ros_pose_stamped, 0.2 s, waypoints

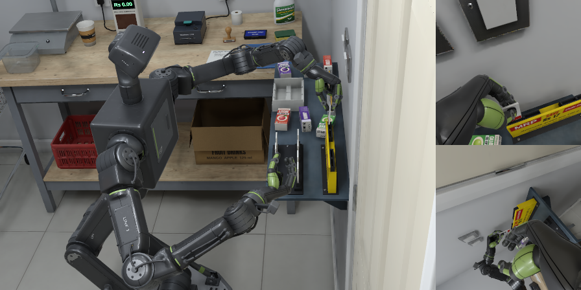R 501 -142 207, 5 84 53, 62 39 -68, 27, tips 15 26 125, 24 68 126, 7 67 126, -10 40 66, -21 39 59. L 604 193 174, 11 -40 -91, -99 -15 -5, 0, tips 16 -38 124, 24 -53 125, 7 -53 125, -10 -43 56, -22 -42 51. Base. Camera 707 -1403 1188, -24 78 -58, 97 22 -10
right_pose: {position: {x: 0.5008, y: -0.1417, z: 0.2073}, orientation: {x: -0.462, y: -0.138, z: -0.299, w: 0.823}}
right_gripper: {position: 0.0267}
right_thumb: {thumb_x: 0.0150, thumb_y: 0.0259, thumb_z: 0.1245}
right_index: {index_x: 0.0240, index_y: 0.0678, index_z: 0.1256}
right_middle: {middle_x: 0.0066, middle_y: 0.0673, middle_z: 0.1256}
right_ring: {ring_x: -0.0099, ring_y: 0.0405, ring_z: 0.0659}
right_little: {little_x: -0.0213, little_y: 0.0385, little_z: 0.0591}
left_pose: {position: {x: 0.6041, y: 0.1934, z: 0.1739}, orientation: {x: 0.738, y: -0.640, z: 0.177, w: 0.118}}
left_gripper: {position: 0.0000}
left_thumb: {thumb_x: 0.0156, thumb_y: -0.0383, thumb_z: 0.1239}
left_index: {index_x: 0.0240, index_y: -0.0532, index_z: 0.1253}
left_middle: {middle_x: 0.0065, middle_y: -0.0527, middle_z: 0.1250}
left_ring: {ring_x: -0.0100, ring_y: -0.0429, ring_z: 0.0561}
left_little: {little_x: -0.0219, little_y: -0.0416, little_z: 0.0509}
base: {forward: 0.0000, left: 0.0000, turn_left: 0.000}

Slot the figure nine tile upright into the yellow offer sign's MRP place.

right_pose: {position: {x: 0.5007, y: -0.1416, z: 0.2075}, orientation: {x: -0.462, y: -0.138, z: -0.299, w: 0.823}}
right_gripper: {position: 0.0271}
right_thumb: {thumb_x: 0.0151, thumb_y: 0.0255, thumb_z: 0.1247}
right_index: {index_x: 0.0241, index_y: 0.0679, index_z: 0.1256}
right_middle: {middle_x: 0.0066, middle_y: 0.0673, middle_z: 0.1257}
right_ring: {ring_x: -0.0100, ring_y: 0.0406, ring_z: 0.0655}
right_little: {little_x: -0.0206, little_y: 0.0387, little_z: 0.0587}
left_pose: {position: {x: 0.6035, y: 0.1946, z: 0.1737}, orientation: {x: 0.738, y: -0.640, z: 0.177, w: 0.118}}
left_thumb: {thumb_x: 0.0162, thumb_y: -0.0484, thumb_z: 0.1205}
left_index: {index_x: 0.0230, index_y: -0.0494, index_z: 0.1239}
left_middle: {middle_x: 0.0054, middle_y: -0.0477, middle_z: 0.1229}
left_ring: {ring_x: -0.0102, ring_y: -0.0427, ring_z: 0.0560}
left_little: {little_x: -0.0212, little_y: -0.0407, little_z: 0.0516}
